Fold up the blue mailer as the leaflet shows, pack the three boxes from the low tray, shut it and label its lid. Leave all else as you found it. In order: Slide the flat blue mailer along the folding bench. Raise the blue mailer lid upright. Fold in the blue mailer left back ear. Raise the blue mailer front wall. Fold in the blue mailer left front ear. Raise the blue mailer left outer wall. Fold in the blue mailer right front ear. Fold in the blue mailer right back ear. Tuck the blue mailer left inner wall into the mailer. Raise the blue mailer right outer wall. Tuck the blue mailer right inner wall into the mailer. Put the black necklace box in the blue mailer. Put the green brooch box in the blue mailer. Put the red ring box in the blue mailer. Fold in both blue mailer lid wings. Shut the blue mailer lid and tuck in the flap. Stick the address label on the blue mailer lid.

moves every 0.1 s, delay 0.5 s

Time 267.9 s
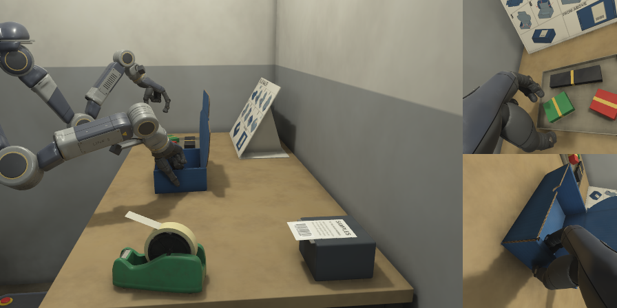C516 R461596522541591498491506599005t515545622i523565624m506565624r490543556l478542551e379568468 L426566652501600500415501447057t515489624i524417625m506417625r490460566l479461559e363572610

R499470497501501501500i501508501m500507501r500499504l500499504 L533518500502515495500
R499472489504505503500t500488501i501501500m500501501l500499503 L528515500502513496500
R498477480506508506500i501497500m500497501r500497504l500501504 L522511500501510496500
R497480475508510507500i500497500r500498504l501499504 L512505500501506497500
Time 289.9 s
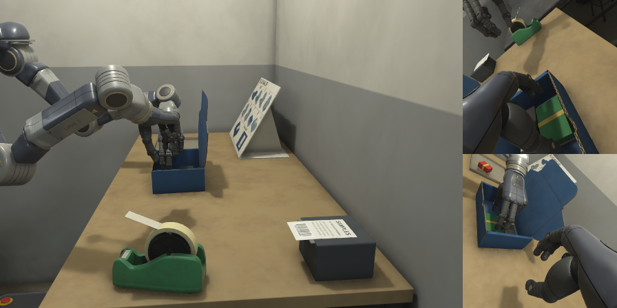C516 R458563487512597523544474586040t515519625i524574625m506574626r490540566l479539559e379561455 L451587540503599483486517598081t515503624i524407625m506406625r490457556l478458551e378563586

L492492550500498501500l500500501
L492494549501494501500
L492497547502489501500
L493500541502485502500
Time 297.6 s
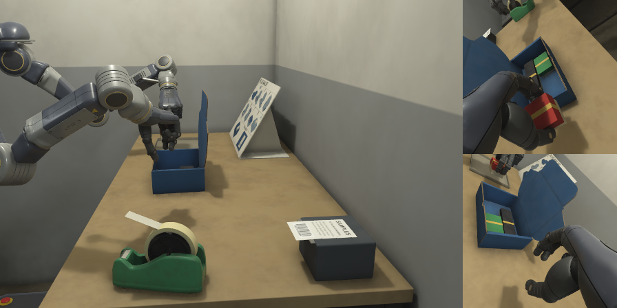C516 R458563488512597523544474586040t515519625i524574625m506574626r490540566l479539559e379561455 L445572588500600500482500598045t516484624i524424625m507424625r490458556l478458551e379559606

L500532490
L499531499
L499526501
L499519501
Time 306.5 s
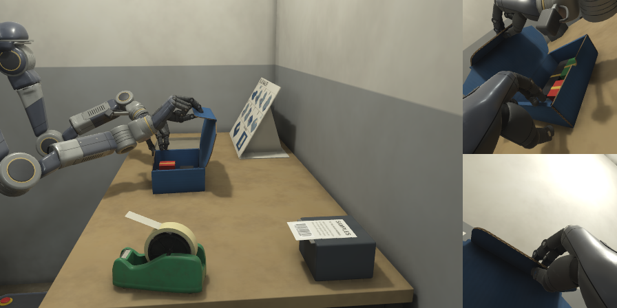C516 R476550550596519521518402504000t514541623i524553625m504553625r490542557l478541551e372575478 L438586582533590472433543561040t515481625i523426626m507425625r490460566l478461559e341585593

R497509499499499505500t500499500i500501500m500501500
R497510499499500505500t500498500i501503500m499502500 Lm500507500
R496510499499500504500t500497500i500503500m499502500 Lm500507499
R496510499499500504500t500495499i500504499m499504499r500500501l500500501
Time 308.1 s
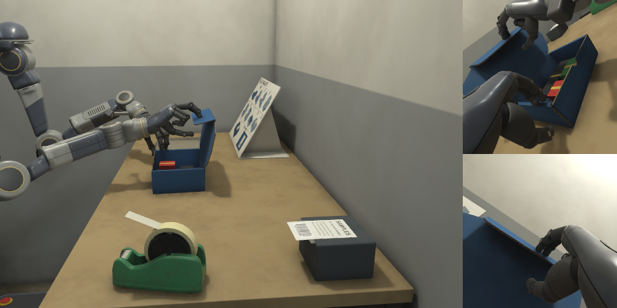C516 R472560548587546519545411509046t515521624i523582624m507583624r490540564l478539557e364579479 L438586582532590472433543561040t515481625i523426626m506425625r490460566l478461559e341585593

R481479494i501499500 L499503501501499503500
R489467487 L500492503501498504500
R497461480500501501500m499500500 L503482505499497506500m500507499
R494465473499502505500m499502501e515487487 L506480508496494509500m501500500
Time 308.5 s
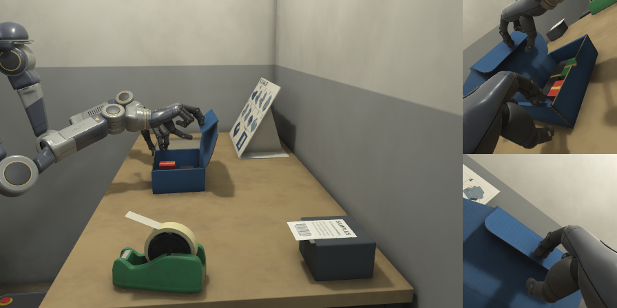C516 R472563549573566517565425514038t515521624i523574625m508575625r490540566l479539559e371576479 L438586582532590471434543561040t515481625i523426626m506425625r490460566l478461559e341585593

R486474467499503509500m499504501 L507485512495492513500m501495500
R478483464500503512500 L508488513494491514500m500494501
R479491464502502514500m500503500 L509489513494491514500m500496500
R491500471506498513500 L509490512494491514500
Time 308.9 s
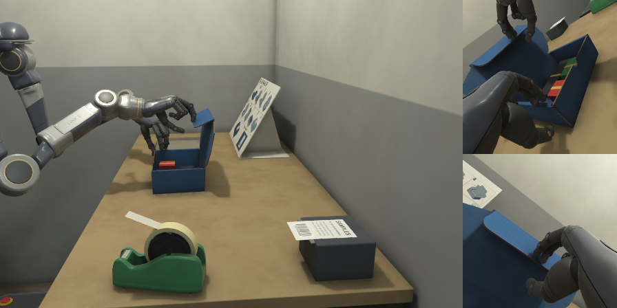C516 R467555546569571516569429515033t515521624i524572625m508567624r490540566l479539560e372575477 L438585582530591472432541560038t515481625i523426626m506430625r490460566l478461559e343584593

R503505477511496512500m500501500 L509491513494491513500
R508507480513495511500 L509491513494491513500
R508507481514494511500 L509490513494491513500
R507508481514494510500 L509490513494491513500
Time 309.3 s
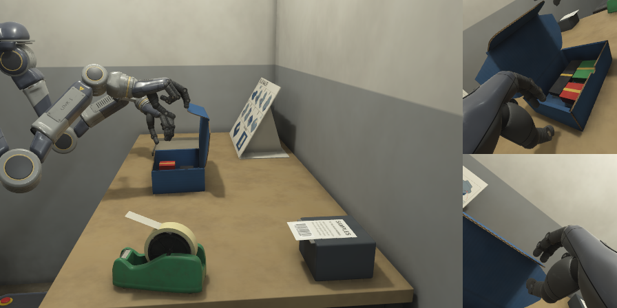C516 R461544532560579513578438513035t515521624i524572625m506571625r490540566l479539560e377571472 L441578587517593468419532549039t515481625i523426626m507427625r490460566l478461559e353581595

R507507481513494510500 L509491513492490512500
R507508482513494510500 L512491513490490509500
R508508482513494510500 L515492511489489506500
R508508482514494511500e503494490 L516493510488489502500
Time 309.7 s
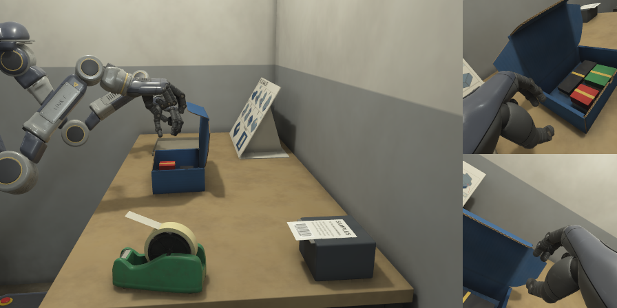C516 R460546521544586527587453510036t515521624i524572625m507572625r490540566l479539560e375570467 L445574592502592460408518535040t515481625i523426626m506426625r490460566l478461559e362575598

R508508482514494511500e504493490 L516494508487489500500
R509508482513495510500 L516493508487488499500
R512510484514496510500 L516494507487488499500
R519511488514499510500 L516495507487489499500
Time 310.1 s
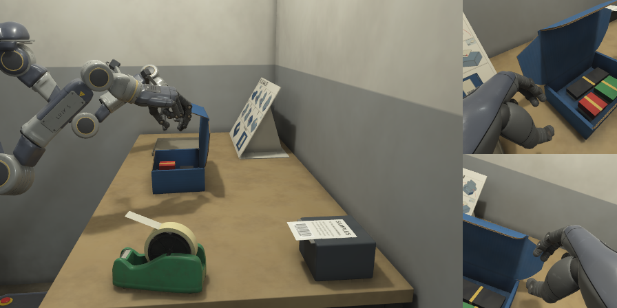C516 R463549514526584548593465510036t515521624i524572625m506572625r490540566l479539560e374570463 L450570598493585448402504519040t515481625i523426626m506426625r490460566l478461559e370569601

R525513493514502510500 L517495508487489499500
R529514495514505509500 L517494508487488499500
R530514497513506509500 L515494507487489499500
R526513498511505508500 L513495506489491499500
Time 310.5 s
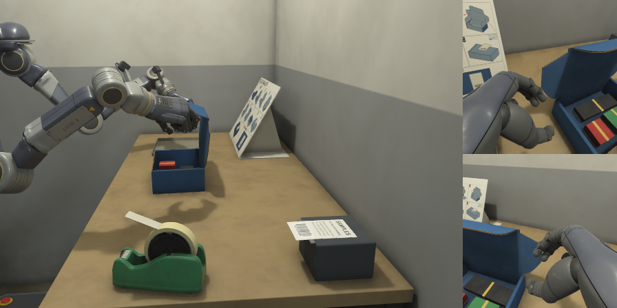C516 R467553506508575566597479512036t515521624i524572625m506572625r490540566l479539560e375567459 L458567601502573432400503501040t515481625i523426626m506426625r490460566l478461559e373567602

R520510498509504506500 L510496504491493500500
R510505499 L504498502495496500500
hold
R498498500500501500500 L498499500
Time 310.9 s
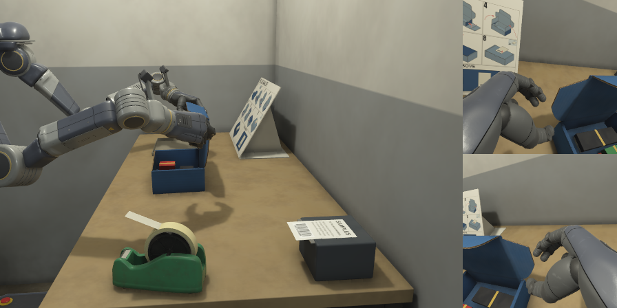C516 R478558503499558581599491507036t515521624i524572625m506572625r490540566l479539560e381563460 L466564604516558420402503483040t515481625i523426626m506426625r490460566l478461559e374566600

R498499499
hold
hold
hold
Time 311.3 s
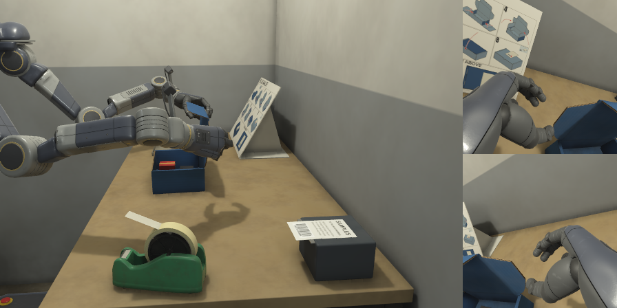C516 R487562502498547588600500502036t515521624i524572625m506572625r490540566l479539560e386559463 L471562606524546415404500472040t515481625i523426626m506426625r490460566l478461559e374566599

R499499500
R499499499
L499499501
hold
hold
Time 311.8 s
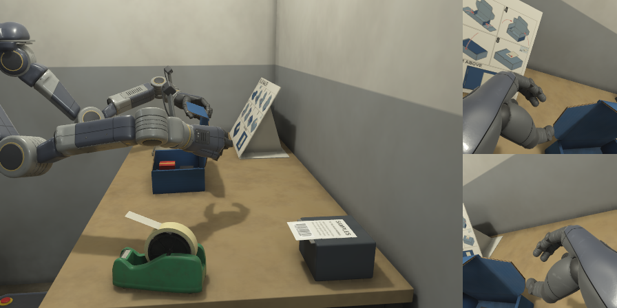C516 R487562502499547588600500501036t515521624i524572625m506572625r490540566l479539560e386559463 L471562606525547415404500472040t515481625i523426626m506426625r490460566l478461559e374566599

hold
hold
Le497502506
Le494503512
Le493503513
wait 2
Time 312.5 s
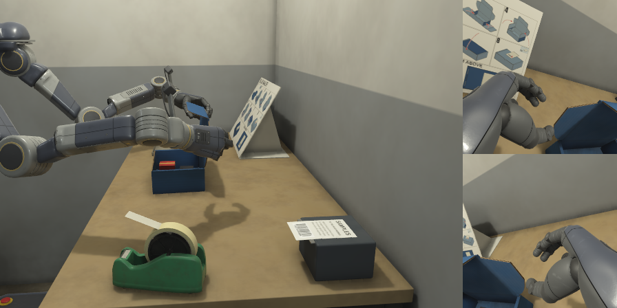C516 R487562502499547588600500501036t515521624i524572625m506572625r490540566l479539560e386559463 L471562606525547415404500472040t515481625i523426626m506426625r490460566l478461559e374566599

hold
R498499510t500504500i500495500m500495500 L500499490500498500500t500494500i500506500m500505500
R496499520500501499500 L502499482500496500500
R495499524500503499500i500495500m500495500 L502499478500495500500t500494500i500506500m500505500
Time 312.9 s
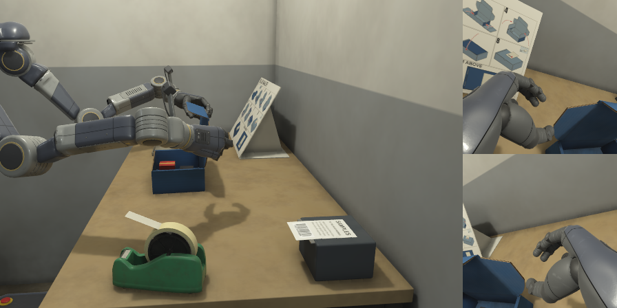C516 R487562502499547588600500501036t515521624i524572625m506572625r490540566l479539560e386559463 L471562606525547415404500472040t515481625i523426626m506426625r490460566l478461559e372567603

R494499523500505500500t500503500 L501499479500494500500t500499500i500502500m500501500
R494499521500507500500m500498500 L501499480500494500500t501490498i500506499m500505499r500500499l500500499
R495499519500506500500t501511498i499494499m500494498r500500498l500501498e492509504 L501500482500494499500t500498500i500502500m500503500r499500500l501500500
R497499512500503500500t500501500i500499500m500499500r500500501l500501500 L500500489t501491498i500505499m500504499r500500499l500500499
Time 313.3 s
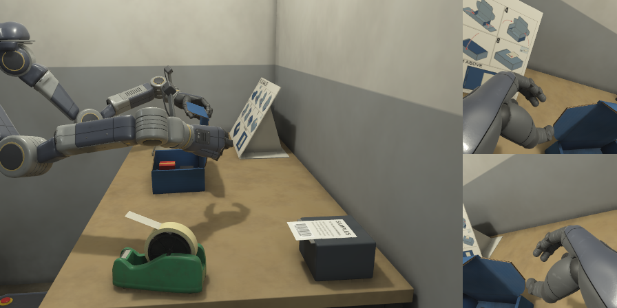C516 R487562504499547588600500501034t515522624i524571625m506571625r490540566l479539560e386559463 L472562604526547415404500471038t515480625i523427626m506427625r490460566l478461559e371568603

Ri500501500m500502500r500500501l500500501 L499499496500499500500t499503500i500498500m500500501r500500501l500500501
Rr500500501 Lt499503500
Lt499505501
R498499500500501500500t500502500i500496500m500496500 L499499500500499500500t500498501i500504500m500504500
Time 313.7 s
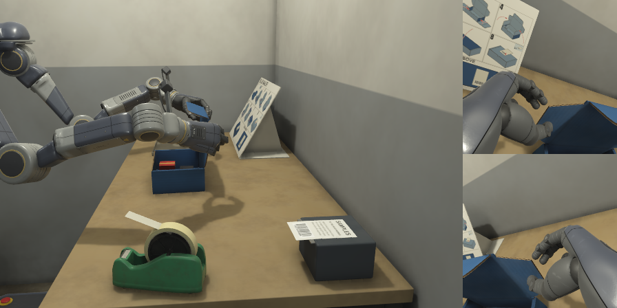C516 R485562513506547588600500493025t515526624i524566625m506566625r490540566l479539560e382565467 L473562595533547418407500463026t515473624i523433626m506432625r490460566l478461559e368572597

R497499501500505500500t500504500 L499500500500495500500i500504500m500506499
R497500501500509500500i500496500m500496500 L498500499500491500500t500495500i500504500
R497500501500511500500t500503500i500496500m500495500 L497499498500489500500t500495500i500504500m500505500
R497499502500511500500t500503500i500496500 L497499498500490500500t500495500i500504500m500504500
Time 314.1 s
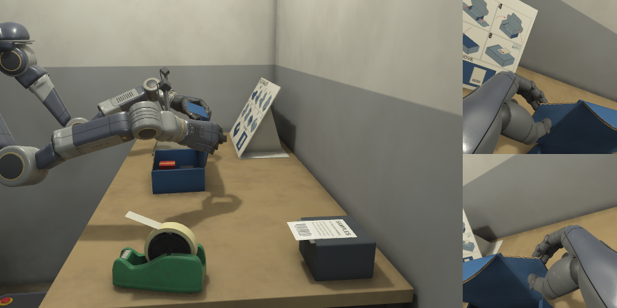C516 R485562517508547588600500491023t515528624i524566625m506566625r490540566l479539560e381566467 L473562592536547419408500460021t515471624i523434625m506434625r490460566l478461559e366573595

R498499502500507500500i500496500m500495500 L498499499500494500500t500496500i500505500m500504500
Rt500503500i500495500m500495500 Lt500495500i500505500m500505500
Rt500503500i500495500m500495500 L500499500t500495500i500505500m500505500
R498499500t500503500i500495500m500495500 L499499500500499500500t500495500i500505500m500505500
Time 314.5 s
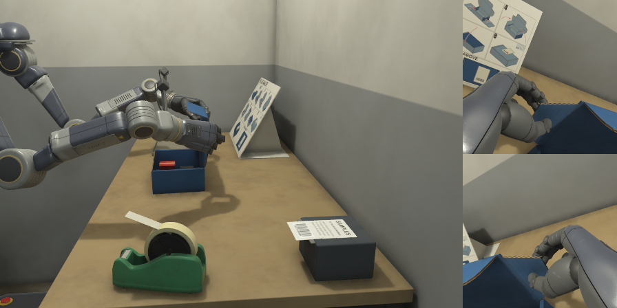C516 R485562517515547587599500483016t515531624i524562625m506563625r490540566l479539560e378568468 L474562592541547422412500453015t515469625i524437625m506439625r490460566l478461560e364574593

R496499500500505500500t500503500i500495500m500495500 L497499499500494500500t500500499i500505500m500500499
R494499500500510500500t500503500m500499500 L494499497500489500500t500495498i500501499m499503498r500500499
R492499502500514500500t500501500i499499500m500498499l500500499 L492499496500485500500t501489496i499502498m499505497r500500497l501500498
R491499503500516500500t500507498i499497498m499497498r500500498l500500498 L492499496500483499500t502484495i499504498m499507497
